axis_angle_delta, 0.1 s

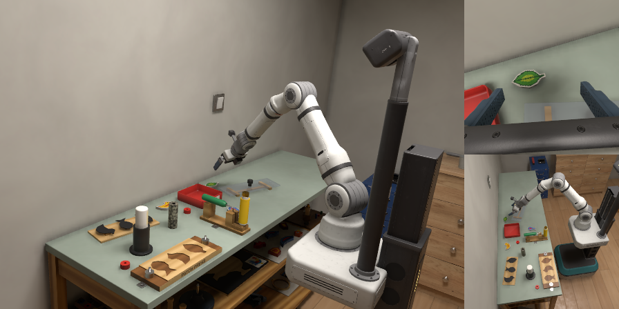R 719 -248 935, 62 -29 -73, -31 -94 11, 110. Base. Camera -323 1311 1564, 52 -80 -29, -82 -56 8

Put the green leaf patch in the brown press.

position: 4.5 -0.2 -4.0; rotation: 0.32 -0.26 0.91 9.9
base: 0.0 0.0 0.0
